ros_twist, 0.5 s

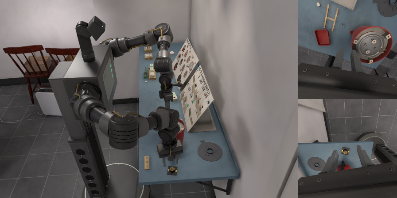R 459 -382 244, 0 0 -100, -96 -27 0, 50. L 448 27 253, 0 0 -100, 21 -98 0, 20. Base. Camera 473 -1154 1219, -9 79 -61, 100 5 -7

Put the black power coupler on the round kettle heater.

right_twist: {linear: {x: 0.007, y: 0.150, z: -0.165}, angular: {x: 0.00, y: 0.01, z: -1.06}}
right_gripper: {position: 0.050}
left_twist: {linear: {x: -0.002, y: 0.229, z: 0.060}, angular: {x: 0.01, y: -0.01, z: 0.32}}
left_gripper: {position: 0.020}
cmd_vel: {linear: {x: 0.000, y: 0.000}, angular: {z: 0.000}}
